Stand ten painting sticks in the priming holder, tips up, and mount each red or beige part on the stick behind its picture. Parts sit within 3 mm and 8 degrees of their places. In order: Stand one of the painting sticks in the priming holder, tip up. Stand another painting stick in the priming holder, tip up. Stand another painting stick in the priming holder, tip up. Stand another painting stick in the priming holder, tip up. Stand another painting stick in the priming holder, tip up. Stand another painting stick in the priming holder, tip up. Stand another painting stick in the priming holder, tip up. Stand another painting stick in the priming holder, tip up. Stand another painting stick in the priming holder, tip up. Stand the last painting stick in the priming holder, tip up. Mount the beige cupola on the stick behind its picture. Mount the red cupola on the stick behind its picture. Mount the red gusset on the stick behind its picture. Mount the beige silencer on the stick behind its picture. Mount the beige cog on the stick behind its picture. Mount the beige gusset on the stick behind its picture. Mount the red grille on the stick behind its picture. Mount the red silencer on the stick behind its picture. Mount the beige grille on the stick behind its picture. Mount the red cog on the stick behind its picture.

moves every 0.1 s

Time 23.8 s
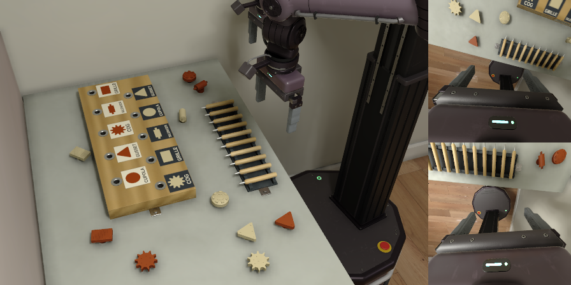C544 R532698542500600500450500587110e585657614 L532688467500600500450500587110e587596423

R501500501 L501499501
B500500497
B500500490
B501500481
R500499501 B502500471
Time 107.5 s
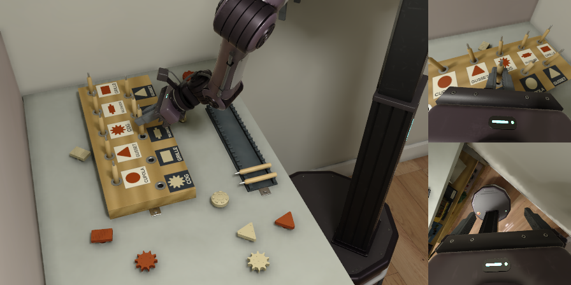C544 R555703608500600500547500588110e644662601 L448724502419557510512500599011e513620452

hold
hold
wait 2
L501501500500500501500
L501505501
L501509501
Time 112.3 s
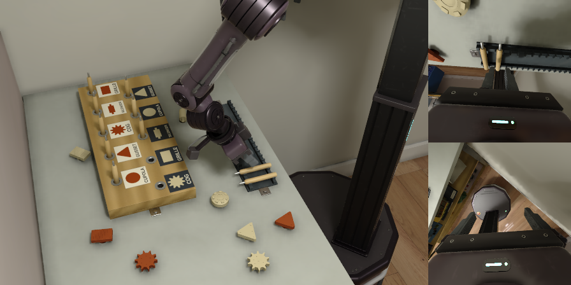C544 R555703608500600500547500588110e644662601 L523734476554582519467500594022e516609445

L506505498
hold
L501500500500500500500
hold
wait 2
L501505501
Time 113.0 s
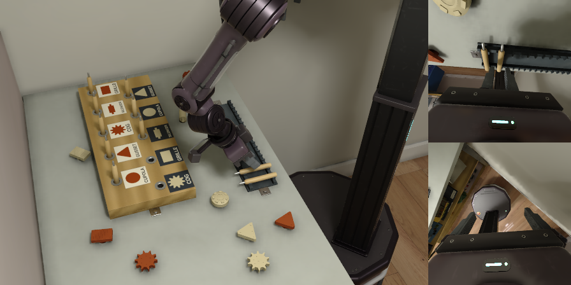C544 R555703608500600500547500588110e644662601 L524735476554582519467500594022e516610446

L501511501
L501515501
L500516500
L501513500
L502508500
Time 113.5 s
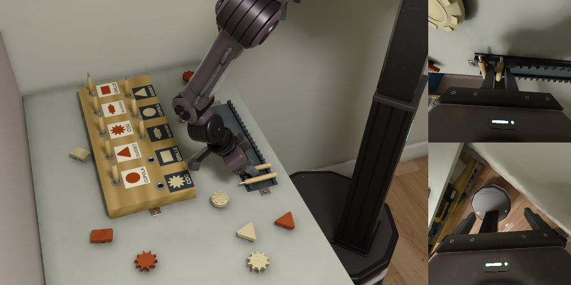C544 R555703608500600500547500588110e644662601 L523743476554582519467500594022e514616449

L502503501500500500500
L501500500
hold
L501499500500500500478
hold
hold
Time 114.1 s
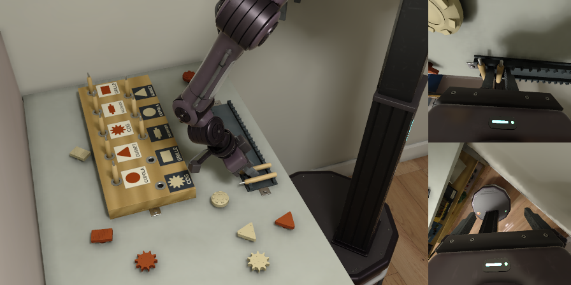C544 R555703608500600500547500588110e644662601 L524744476554582519467500594019e514617450

hold
L501499501
hold
hold
hold
hold
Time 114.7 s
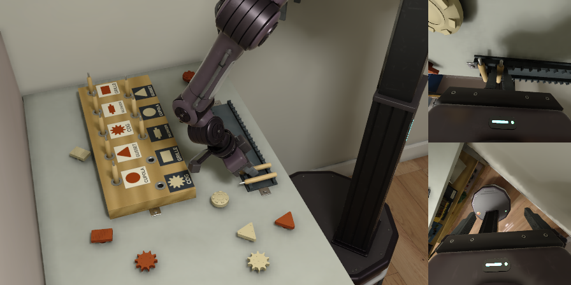C544 R555703608500600500547500588110e644662601 L524744476554582519467500594011e514617450

L501490501
L499480501499500502500
L494477499497502507500
L488479500496504512500
L482483500495504515500
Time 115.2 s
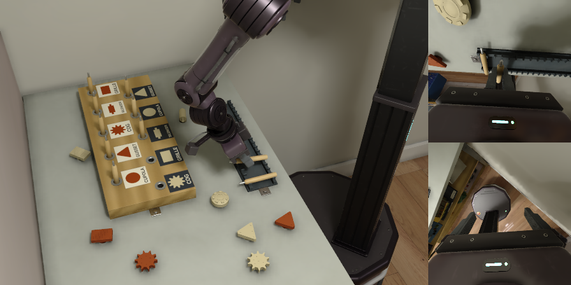C544 R555703608500600500547500588110e645662601 L519734476544589513471500596011e517608444

L477486500495505517500
L475489501496505518500
L475490501496505518500
L474491501496505518500
L474492501496506518500
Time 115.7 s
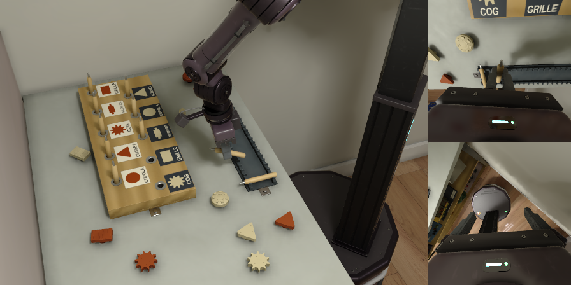C544 R555703608500600500547500588110e644662601 L505729476512599503480500598011e522599440

L474492501496506519500
L473492502497505519500
L473493502498505518500
L473494502498505518500
L472493502498505519500
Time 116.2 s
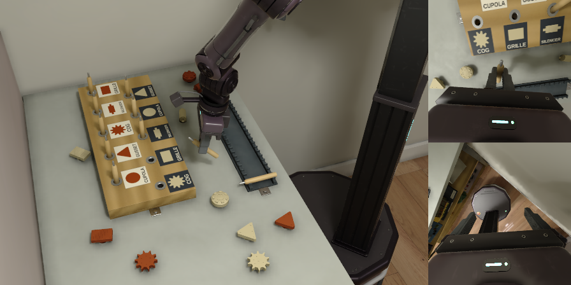C544 R555703608500600500547500588110e644662601 L489725477478597498490500600011e524595439

L472493503498506519500
L472494503499506519500
L473495503500505519500
L472495503500505519500
L472494503500505519500
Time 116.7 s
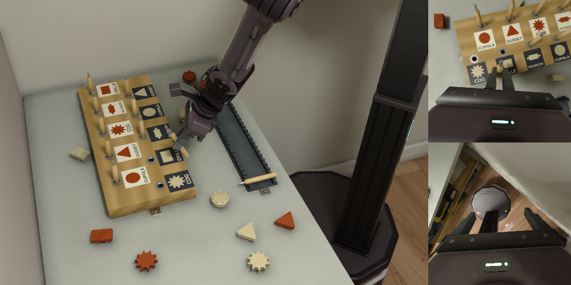C544 R555703608500600500547500588110e644662601 L473723479445584500500500600011e523597439

L472495504501505519500
L473496504501505519500
L474497504501505519500
L477498504501505517500
L482501503501504513500
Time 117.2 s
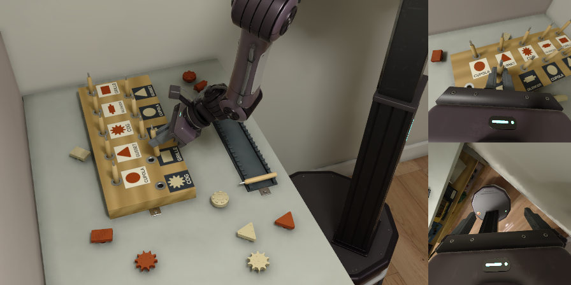C544 R555703608500600500547500588110e644662601 L459722480422562507510501600011e520609442

L487504502501502508500e493517509
L494506502501501504500
L498505502
hold
hold
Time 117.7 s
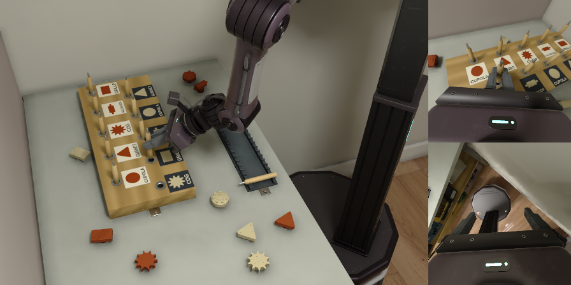C544 R555703608500600500547500588110e644662601 L456724481418557509511500599011e518614445

hold
L501499500
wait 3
L501501500
L501505500
L502508500
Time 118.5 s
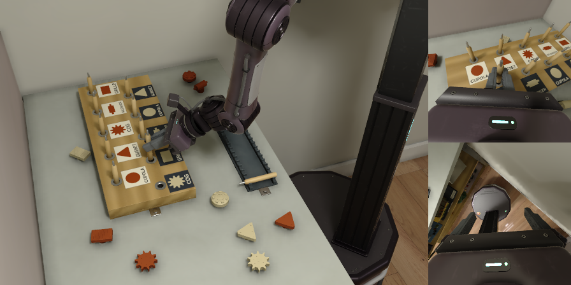C544 R555703608500600500547500588110e644662601 L456726480419557509511500599011e518615446

L502511501
L501513501
L500515500
L501512500
L501508500499500500500
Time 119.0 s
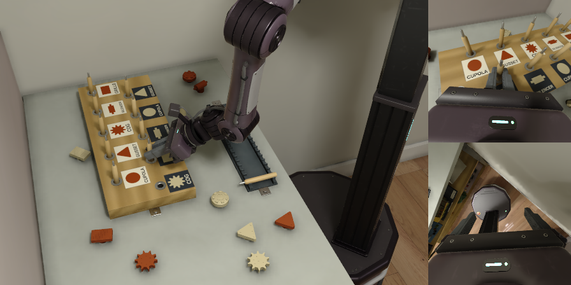C544 R555703608500600500547500588110e644662601 L456733480419557509511500599011e517622449

L501503500
hold
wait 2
L501501500500500500511
hold
hold
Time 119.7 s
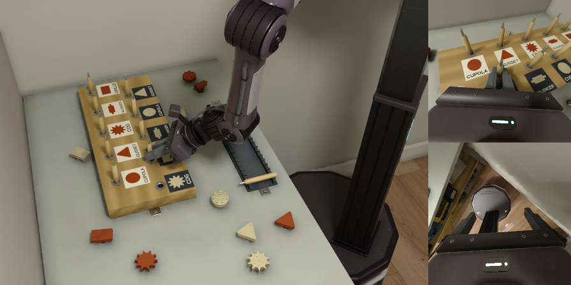C544 R555703608500600500547500588110e644662601 L456734480418557509511500599011e517622449

hold
hold
hold
L506495500
L514490499500500499500
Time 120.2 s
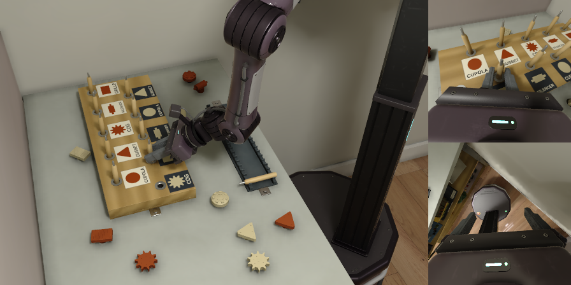C544 R555703608500600500547500588110e644662601 L457733480419558509511500599022e517622449

L521490497499499496500
L524494495499497490500
L525498495499496485500
L526499495499495483500
L527500494499495482500
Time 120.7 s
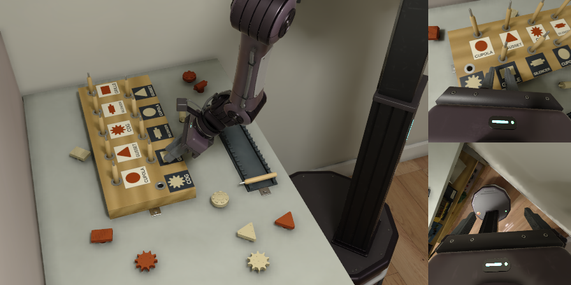C544 R555703608500600500547500588110e644662601 L470731478434575503505500600022e520610443

L527500494499495482500
L528500494499495481500
L527500495500495481500
L528500495501494481500
L528500495501494481500
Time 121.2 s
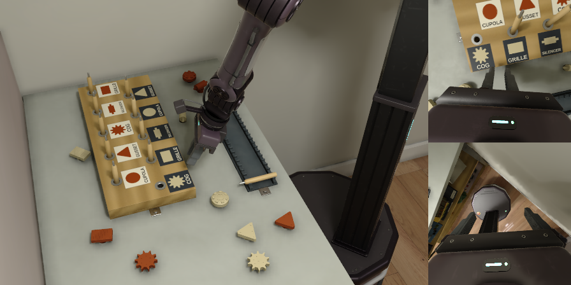C544 R555703608500600500547500588110e644662601 L485732475464593498494500600022e522600440

L528500494501495481500
L528500495501495481500
L529500495501495482500
L528500495502495482500
L528500495503495482500
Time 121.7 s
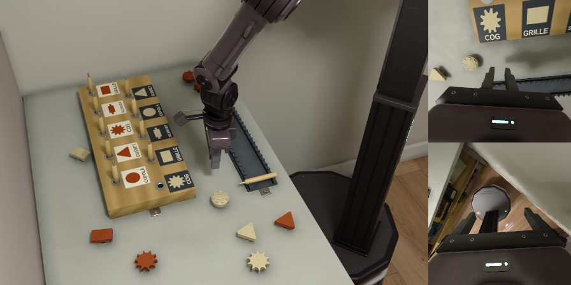C544 R555703608500600500547500588110e644662601 L500732472498600500485500599022e523598439

L528499496503495482500
L528499496503494481500
L528500496503494481500
L528500497504495482500
L528499497505495483500
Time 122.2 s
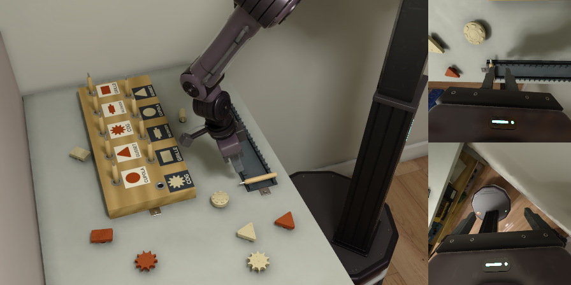C544 R555703608500600500547500588110e644662601 L515732469532594508474500597022e521600441

L527500496505495483500
L526501496504495483500
L523501498504496486500
L518502498503498491500
L512504499502499495500
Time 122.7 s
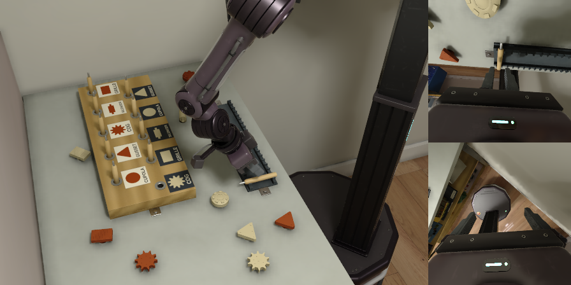C544 R555703608500600500547500588110e644662601 L526733468553583518468500595022e519607443

L506505500
L503504500
L501502500
hold
L501499501500500500500
L501499500
hold
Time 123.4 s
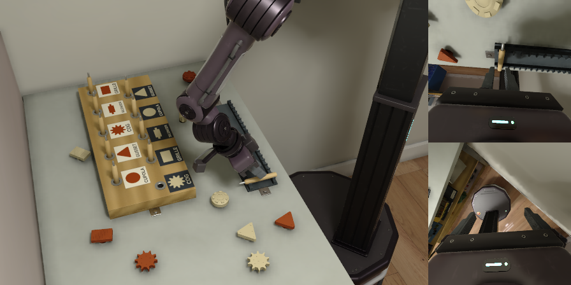C544 R555703608500600500547500588110e644662601 L527735468554582519467500595022e518609444

hold
hold
L501505501
L500511502e493508507
L500516501500499500500
L499517501
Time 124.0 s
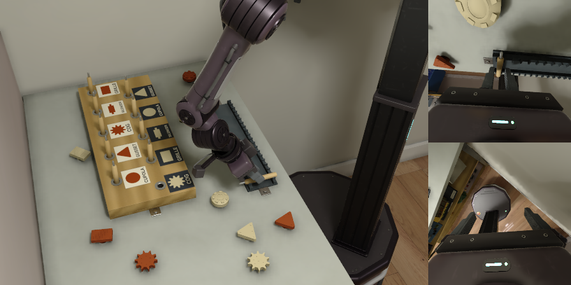C544 R555703608500600500547500588110e644662601 L526740468554582519467500594022e516612446

L502514500
L501508500
L501503500
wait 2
L501499500500500500478
hold
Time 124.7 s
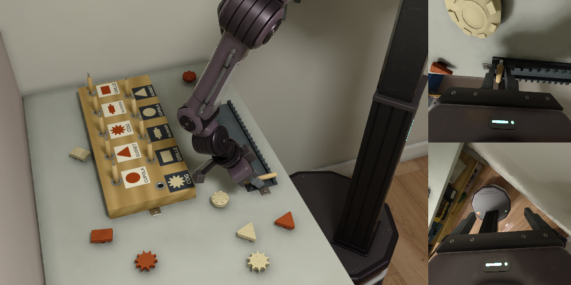C544 R555703608500600500547500588110e644662601 L526744468554582519467500594022e515615448

hold
hold
hold
hold
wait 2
L501489500
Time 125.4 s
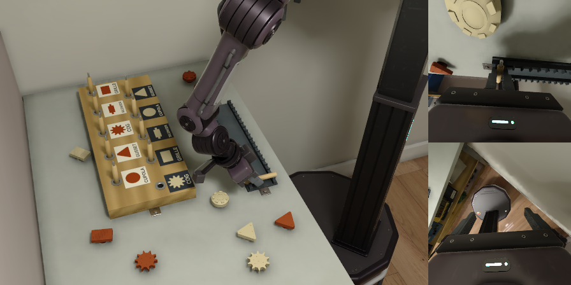C544 R555703608500600500547500588110e644662601 L526744468554582519467500594011e515615448

L500480500499501502500
L495478499498502507500
L490481498496504512500
L484483497495505516500
L480486496495505517500
